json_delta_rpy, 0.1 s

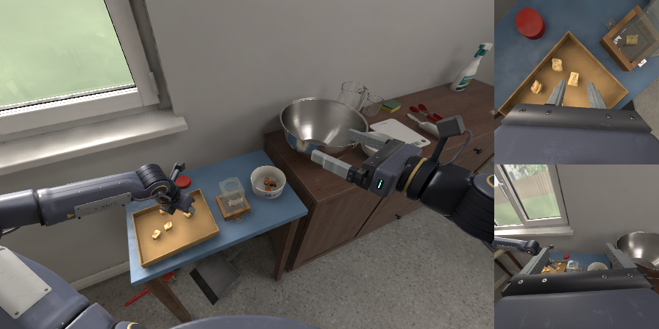R 388 -167 427, 74 66 -16, 65 -75 -8, 110. L 480 217 69, 29 -12 -95, -39 -92 0, 42. Base. Camera 53 2 707, 71 1 -71, 2 -100 0

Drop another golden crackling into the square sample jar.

{"left": {"position": {"x": 0.3, "y": 2.1, "z": -4.0}}}
